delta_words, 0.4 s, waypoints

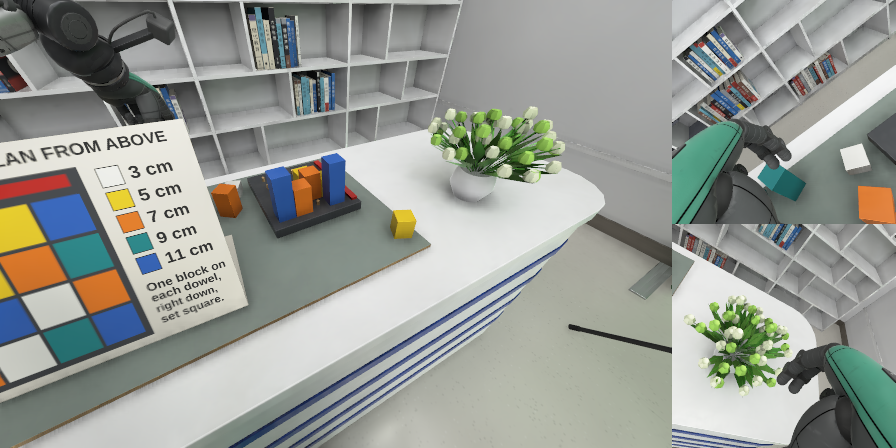R 467 -15 335, -1 100 -1, -20 1 98, 63, tips 15 8 125, 24 86 126, 6 85 125, -10 40 66, -21 39 59. L -328 195 467, 10 99 3, 38 -1 -92, 63, tips 15 -8 125, 24 -85 125, 6 -86 126, -10 -41 66, -21 -39 60. Base. Head 0 22. Camera 388, 0 66 75, 100 0 0

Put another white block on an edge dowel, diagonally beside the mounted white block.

R right 0 open 1t500500500i500500500m500500500r500500499l501500499 L left 42 down 10 near 6 cw 1 tipleft 1 open 1t500500500i500499500m500500500l500500500 B500500500
